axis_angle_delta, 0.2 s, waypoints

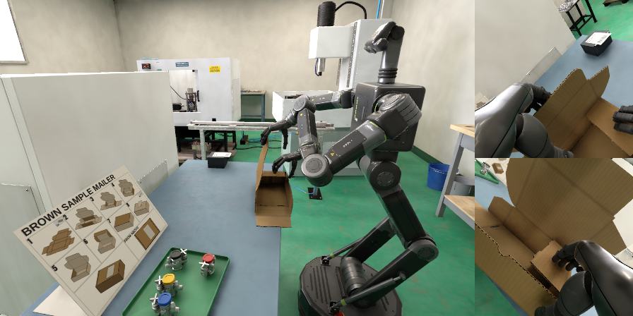R 385 -86 876, 36 18 -92, 85 33 40, 77, tips 15 1 124, 21 94 126, 4 93 125, -12 93 122, -28 93 108. L 430 9 1067, 13 -3 -99, -97 22 -13, 83, tips 15 2 124, 21 -96 126, 4 -96 125, -13 -97 122, -28 -97 106. Base. Camera 385 1133 1409, 18 -92 -34, -98 -19 -2

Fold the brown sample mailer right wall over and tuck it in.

right position: -0.1 0.3 -0.2; rotation: -0.29 0.76 0.59 3.4; gripper: 8.0; thumb: 0.0 -0.1 0.0; index: 0.0 0.0 0.0; middle: 0.1 0.3 0.0; ring: 0.0 0.1 0.0; little: 0.0 0.2 -0.1
left position: 0.0 0.0 0.0; gripper: 8.4; thumb: 0.0 0.0 0.0; index: 0.0 0.1 -0.1; middle: 0.0 0.0 -0.1; ring: 0.0 0.0 0.0; little: 0.0 0.0 0.0
base: 0.0 0.0 0.0
